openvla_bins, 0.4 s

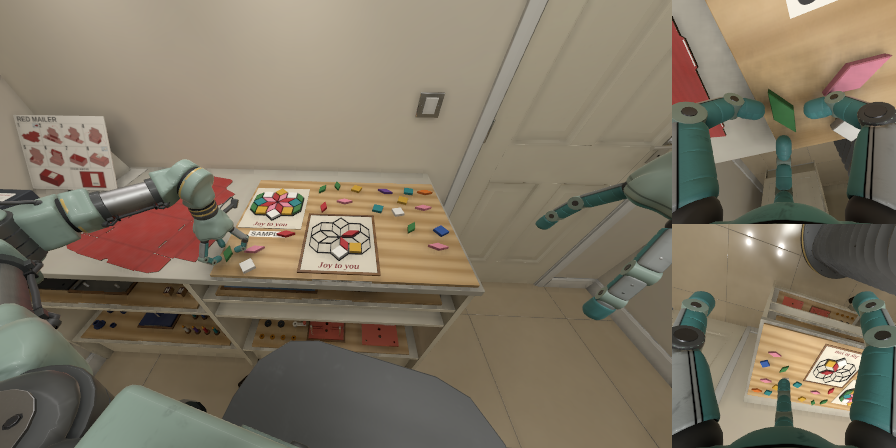R 338 50 280, 0 74 68, -96 -19 20, 142, tips 0 -82 147, 71 41 147, -71 41 147. L -315 82 647, 1 73 68, 99 -12 12, 44, tips 0 30 133, 25 -15 133, -25 -15 133. Base. Camera 525, 0 -73 -68

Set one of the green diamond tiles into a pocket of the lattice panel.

128 128 128 128 128 128 255 128 128 128 128 128 128 128 128 128 128 128 128 128 128 128 78 128 128 128 128 128 128 128 128 128 128 128 128
